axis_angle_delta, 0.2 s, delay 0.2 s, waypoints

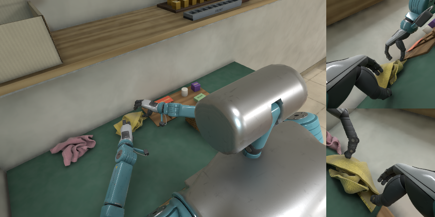R 744 -15 46, 58 34 -74, 64 37 67, 44, tips 15 17 124, 21 76 125, 4 76 125. L 651 101 39, 62 -25 -74, -69 28 -67, 53, tips 15 -13 124, 21 -81 125, 4 -81 125. Base. Camera -37 298 794, 64 -38 -66, -55 -83 -6

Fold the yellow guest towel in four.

right position: 1.1 0.5 0.0; rotation: -0.96 0.26 0.06 0.4; gripper: 4.4; thumb: 0.0 0.0 0.0; index: 0.0 0.0 0.0; middle: 0.0 0.1 0.0
left position: 0.0 0.0 0.1; gripper: 5.4; thumb: 0.0 0.0 0.0; index: 0.0 0.0 0.0; middle: 0.0 0.1 0.0
base: 0.0 0.0 0.0
